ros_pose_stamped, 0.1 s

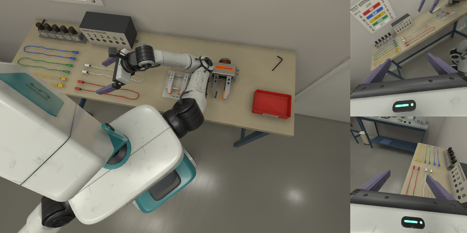R 423 -67 216, 51 67 -53, 79 -62 -3, 128. L 378 413 272, 47 -70 -54, -88 -40 -26, 128. Base. Camera -89 -137 846, 27 -12 -95, -58 -81 -7
right_pose: {position: {x: 0.4227, y: -0.0673, z: 0.2160}, orientation: {x: -0.791, y: -0.376, z: -0.428, w: 0.222}}
right_gripper: {position: 0.1280}
left_pose: {position: {x: 0.3781, y: 0.4130, z: 0.2721}, orientation: {x: 0.702, y: -0.527, z: 0.452, w: 0.155}}
left_gripper: {position: 0.1280}
base: {forward: 0.0000, left: 0.0000, turn_left: 0.000}

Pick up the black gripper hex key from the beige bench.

right_pose: {position: {x: 0.4227, y: -0.0675, z: 0.2161}, orientation: {x: -0.791, y: -0.376, z: -0.428, w: 0.222}}
left_pose: {position: {x: 0.3780, y: 0.4123, z: 0.2723}, orientation: {x: 0.702, y: -0.527, z: 0.453, w: 0.155}}
base: {forward: 0.0000, left: 0.0000, turn_left: -0.105}
